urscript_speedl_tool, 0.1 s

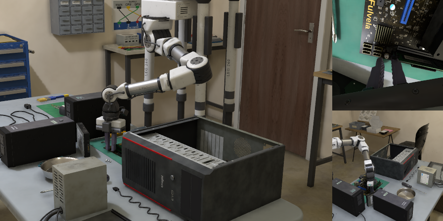R -217 710 1882, -2 100 -4, 93 0 -38, 15. Base. Camera 731, 0 28 96, 100 -1 0

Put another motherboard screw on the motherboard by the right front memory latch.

speedl(in_tool([0.000, 0.000, 0.000, 0.00, 0.00, 0.00]), a=5)
rq_move(227)
set_base([0.000, 0.000, 0.00])
